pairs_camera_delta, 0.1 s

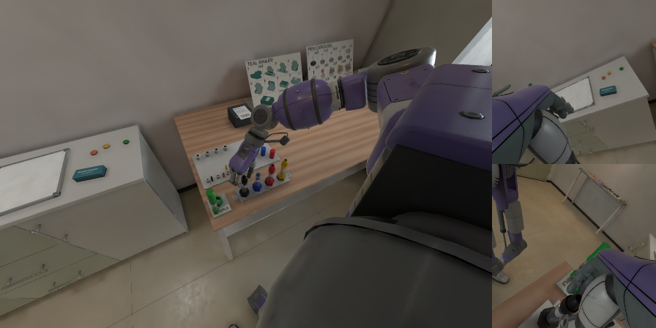R -6 54 580, 0 64 77, -70 55 -45, 30, tips 15 24 124, 24 70 125, 6 69 125, -10 40 66. L -468 71 112, 0 64 77, 71 54 -45, 96, tips 15 12 123, 21 -106 124, 4 -106 125, -13 -107 122. Base. Head -45 50. Camera 577, 0 -64 -77

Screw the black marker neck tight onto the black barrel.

R: position x=-1 y=+0 z=+0 rotation rx=-0.5 ry=-17.0 rz=-20.3 grip=-1 thumb thumb_x=+0 thumb_y=+0 thumb_z=+0 index index_x=+0 index_y=+0 index_z=+0 middle middle_x=+0 middle_y=+0 middle_z=+0 ring ring_x=+0 ring_y=+0 ring_z=+0 | L: position x=+0 y=+0 z=+0 | base forward=+0 left=+0 turn_left=+0.0
